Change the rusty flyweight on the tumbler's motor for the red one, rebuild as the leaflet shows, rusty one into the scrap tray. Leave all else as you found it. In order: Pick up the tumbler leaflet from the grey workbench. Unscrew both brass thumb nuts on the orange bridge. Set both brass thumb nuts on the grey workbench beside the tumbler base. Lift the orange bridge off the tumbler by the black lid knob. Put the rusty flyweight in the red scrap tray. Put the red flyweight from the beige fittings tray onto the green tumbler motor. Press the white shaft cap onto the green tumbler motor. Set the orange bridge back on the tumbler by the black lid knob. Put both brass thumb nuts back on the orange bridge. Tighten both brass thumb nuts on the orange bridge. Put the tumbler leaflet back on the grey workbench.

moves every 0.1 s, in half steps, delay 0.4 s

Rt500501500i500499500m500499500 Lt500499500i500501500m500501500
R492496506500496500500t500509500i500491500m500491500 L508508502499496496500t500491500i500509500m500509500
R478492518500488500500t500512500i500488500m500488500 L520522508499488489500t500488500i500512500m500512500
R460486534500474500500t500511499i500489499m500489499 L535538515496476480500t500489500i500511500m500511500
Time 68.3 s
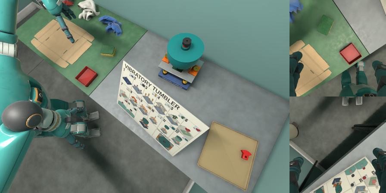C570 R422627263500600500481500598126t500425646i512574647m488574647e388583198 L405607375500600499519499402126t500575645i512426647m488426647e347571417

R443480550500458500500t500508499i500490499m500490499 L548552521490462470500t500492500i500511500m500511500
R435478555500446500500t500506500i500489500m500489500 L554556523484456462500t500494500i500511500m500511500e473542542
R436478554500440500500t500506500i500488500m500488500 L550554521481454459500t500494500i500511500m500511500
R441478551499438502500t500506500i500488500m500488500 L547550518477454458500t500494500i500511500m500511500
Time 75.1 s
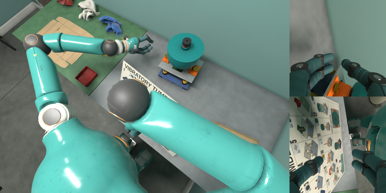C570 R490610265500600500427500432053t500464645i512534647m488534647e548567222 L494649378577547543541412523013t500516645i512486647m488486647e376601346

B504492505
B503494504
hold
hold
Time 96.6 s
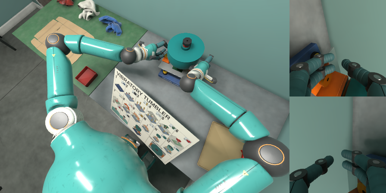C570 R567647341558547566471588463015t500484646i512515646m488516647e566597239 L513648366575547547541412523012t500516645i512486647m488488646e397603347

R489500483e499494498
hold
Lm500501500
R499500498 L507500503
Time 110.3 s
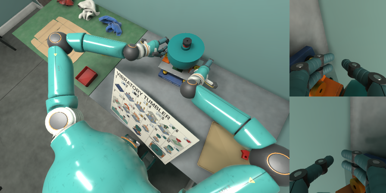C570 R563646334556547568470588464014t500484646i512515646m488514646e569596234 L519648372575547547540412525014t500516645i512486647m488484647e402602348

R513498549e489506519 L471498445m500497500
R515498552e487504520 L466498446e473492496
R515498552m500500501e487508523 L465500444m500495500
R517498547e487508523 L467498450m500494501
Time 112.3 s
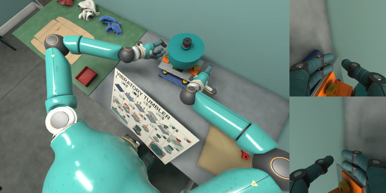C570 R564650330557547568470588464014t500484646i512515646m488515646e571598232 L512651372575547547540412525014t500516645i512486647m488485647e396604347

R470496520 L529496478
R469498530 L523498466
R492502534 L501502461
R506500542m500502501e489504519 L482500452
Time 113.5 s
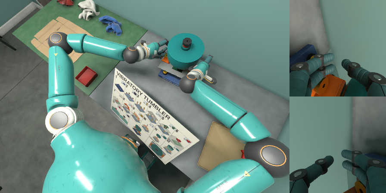C570 R566647341557547567471588462015t500484646i512515646m488516647e567598239 L516648368574546549540412523012t500516645i512486647m488488646e400603347

R459500445m500499499e504486485 L559500538m500501500
R458498451 L558500533m500503500
R459500482 L545504503
R465502516 L529502476
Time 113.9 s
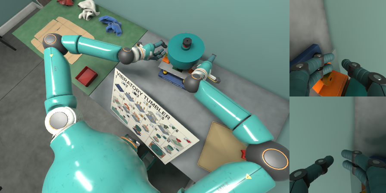C570 R568646340556547569471588464015t500484646i512515646m488516647e568598236 L513648368575547547540412525015t500516645i512486647m488483647e397602347

R489502534 L502500463
R506500542 L482500452
R514498551 L472500447
R515498552m500501501e487506520 L470500448e474496498
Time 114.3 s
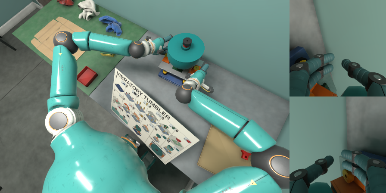C570 R559646331556547568470589464014t500484646i512515646m488515646e569596234 L524648374574547547540412525014t500516645i512486647m488485647e408603348

R514498551m500500501e487504523 L471498449m500497500e475490495
R517500547 L471500452m500496501
R522500519 L472500483m500495501
R524502486 L476504514
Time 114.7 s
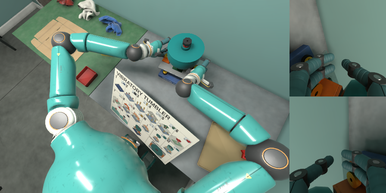C570 R562647336558547567471588463014t500484646i512515646m488515646e567598238 L519648370574547548541412523012t500516645i512486647m488488646e403603348

R511510455m500498500 L484510527m500495501
R486520439m500499500e518498469 L495518529m500499500
R475520447e509498482 L505520518m500501500
R476514463e507500488 L507514510m500502500
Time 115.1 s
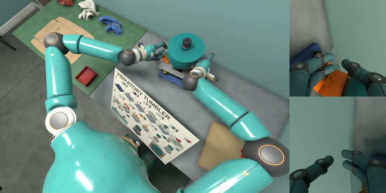C570 R568647343555547569471588462015t500484646i512515646m488516647e567598238 L512648366574547548540412524012t500516645i512486647m488487646e396602347

R487508480
L500502500
R500500500 L500502500
hold
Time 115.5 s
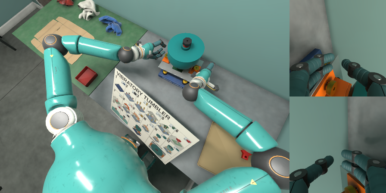C570 R566650332556547568470588464014t500484646i512515646m488515647e571598232 L511651371575547547540412525014t500516645i512486647m488483647e395604347

R499498498t500496500i500504500m500504500 L498500501t500504500i500496500m500496500
R498494487496498498500t500488500i500513500m500513500 L490496499t500513500i500487500m500488500
R498488472491494494500t500483500i500517500m500518500 L481490500501502502500t500517500i500482500m500483500
R501484468474484486500i500514500 L472486502509508506500
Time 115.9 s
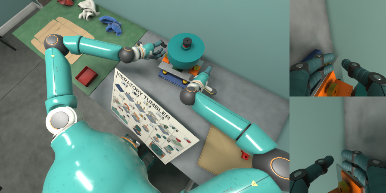C570 R565651330557547568470588464014t500484646i512515646m488515647e571599232 L511652371575547547540412525013t500516645i512486647m488485647e395604347

R504484473457472478500 L467484500516514513500
R504486481449466474500e488444482 L469484497522520519500t500503500
R504488485448462472500 L477486494527526523500
R506488491449460474500 L483488492530528523500
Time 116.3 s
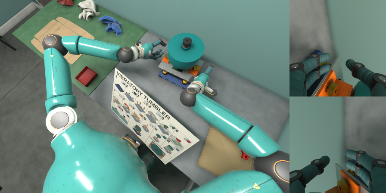C570 R564649327556548568473588461035t500473646i512525647m488525647e572597229 L509651371575547547540412525035t500527646i512475647m488475647e393604346

R507490493450458475500 L488488489529528522500
R507490493451454477500 L492488488529528522500e489478491
R507490493452452479500 L492490488529528522500e496476491
R507490496453450480500 L494488487529528522500
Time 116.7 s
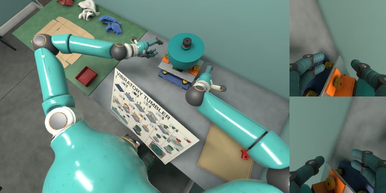C570 R565646322551560561501571430050t500466646i512533647m488533647e570587225 L503648371575550544554416504050t500534646i512467647m488468647e387599344

R505490497455448482500 L494490487530530521500
R507492496457446483500 L497492488530530521500
R508492497458444484500 L497492488529530519500
R508492497460444486500 L498490487529532519500
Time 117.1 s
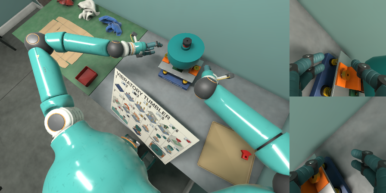C570 R566645320543573553536539415050t500466646i512533647m488533647e568581223 L501645368575553539564428474050t500534646i512467647m488467647e385595341

R508492497461442488500 L497490485529532519500
R508492497463440491500e494502516 L497490485529532519500
R508492497464440493500 L498492487530532516500
R509490499465438494500 L498490487530532516500
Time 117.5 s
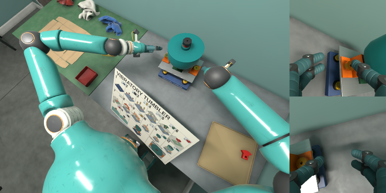C570 R567643319534584542571507429050t500466646i512533647m488533647e566579224 L500643365575556534565446446050t500534646i512467647m488467647e383592340

R509492499467436498500 L497490485530532516500e500484493
R509492496470436498500 L499490484530532516500
R508490497473436499500 L499488484529534515500
R508490497473434503500 L496488483529534515500
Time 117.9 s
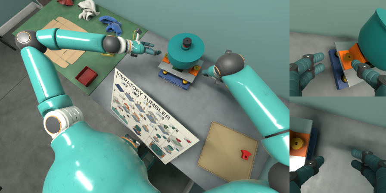C570 R569641318525592530593486466050t500466646i512533647m488533647e565579227 L499641362575559529555469422050t500534646i512467647m488467647e383590339

R509492496474434505500 L495490484529534515500
R511490495478434507500 L495488482528534513500
R511490495479436509500 L495486482527532511500
R508490494484446508500 L495488484523526509500
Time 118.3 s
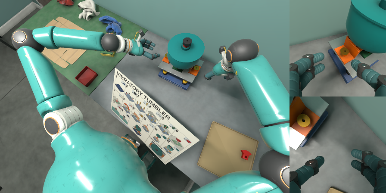C570 R570639317514597518597483516050t500466646i512533647m488533647e564583233 L499639358575562524536493407050t500534646i512467647m488467647e382587338

R507492496487460506500 L495492489516518506500
R505494497493478504500 L497494495
R500500500498492501500 L499498498
L500500500500502500500
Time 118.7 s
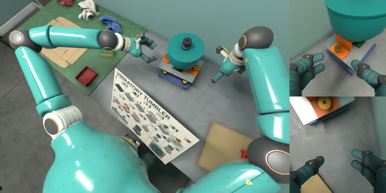C570 R572637316503600505579494562050t500466646i512533647m488533647e562587239 L498636355574564519512516402050t500534646i512467647m488467647e381586337

hold
hold
hold
B501504497
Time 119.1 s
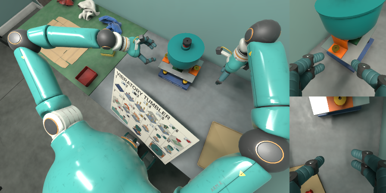C570 R573636315499600499565501576050t500466646i512533647m488533647e560588243 L497635353574565518504523403050t500534646i512467647m488467647e380586336

B502511493
B504518488
B506524484
R498500501 B507529481
